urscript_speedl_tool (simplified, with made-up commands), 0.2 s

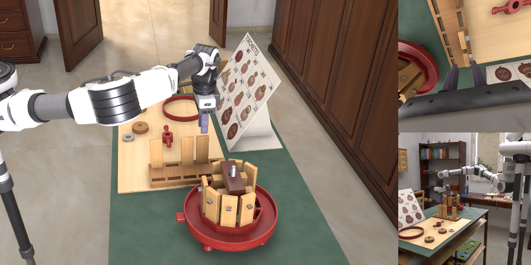R 24 690 1054, 0 100 -1, -17 1 98, 28. Base. Camera 858, 1 56 83, 100 -2 0

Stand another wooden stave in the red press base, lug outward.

speedl(in_tool([-0.002, 0.013, 0.027, -0.01, -0.03, 0.04]), a=5)
rq_move(190)
set_base([0.000, 0.000, 0.00])
